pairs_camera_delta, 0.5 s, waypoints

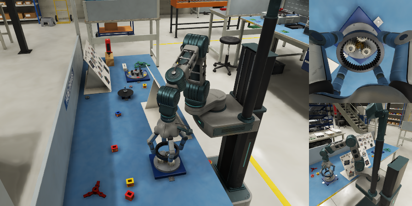R 55 197 996, 1 85 52, -98 10 -15, 100, tips 0 -60 157, 59 0 158, 0 59 158, -60 0 158. Base. Camera 1656, 0 -85 -53

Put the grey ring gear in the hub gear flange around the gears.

position x=+0 y=+9 z=+8 rotation rx=+0.0 ry=+0.1 rz=-0.1 grip=-15 thumb thumb_x=+0 thumb_y=+16 thumb_z=-2 index index_x=-25 index_y=+1 index_z=-4 middle middle_x=+0 middle_y=-25 middle_z=-4 ring ring_x=+25 ring_y=+1 ring_z=-4 | base forward=+0 left=+0 turn_left=+0.0
